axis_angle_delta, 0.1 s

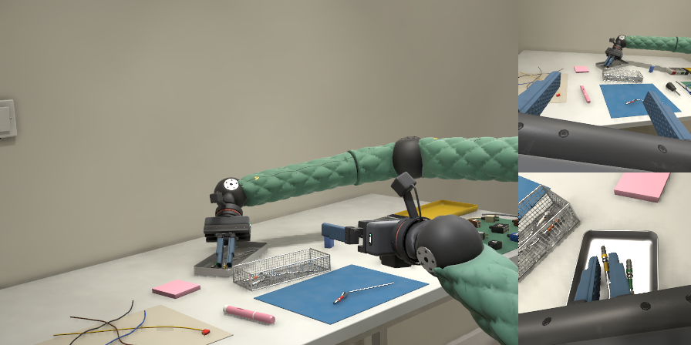R 927 -418 22, 10 77 -63, 99 -13 -1, 13. L 686 153 233, 44 -90 -7, -90 -43 -11, 110. Camera 863 1308 534, -2 -99 -17, -100 3 -5

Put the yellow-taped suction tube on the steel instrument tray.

right position: 0.0 -0.1 1.7; rotation: -0.57 -0.82 -0.02 0.2; gripper: 1.9
left position: 0.0 0.0 0.0; rotation: -0.74 -0.60 0.32 0.1
